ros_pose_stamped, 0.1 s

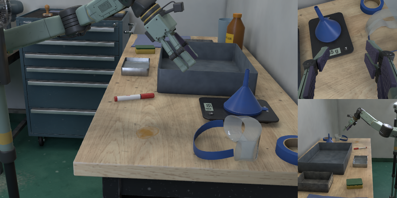R 71 -711 182, -14 -68 -72, -96 27 -6, 67. Camera -896 -634 439, 93 3 -37, 4 -100 3
pose: {position: {x: 0.0707, y: -0.7108, z: 0.1820}, orientation: {x: 0.551, y: -0.745, z: 0.249, w: 0.281}}
gripper: {position: 0.0666}

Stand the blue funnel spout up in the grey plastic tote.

pose: {position: {x: 0.0949, y: -0.7595, z: 0.1770}, orientation: {x: 0.568, y: -0.706, z: 0.281, w: 0.315}}
gripper: {position: 0.0596}
